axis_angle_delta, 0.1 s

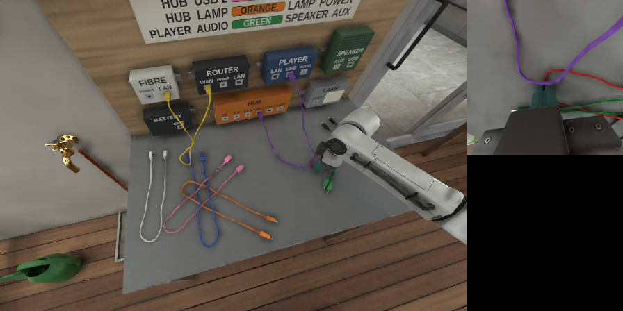R 758 -197 15, 4 5 -100, 76 -65 0, 3. Base. Head -14 57. Camera 510 178 603, 53 -13 -84, -24 -97 0

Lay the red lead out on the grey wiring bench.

position: 0.0 0.0 -0.1; gripper: 0.0
base: 0.0 0.0 0.0
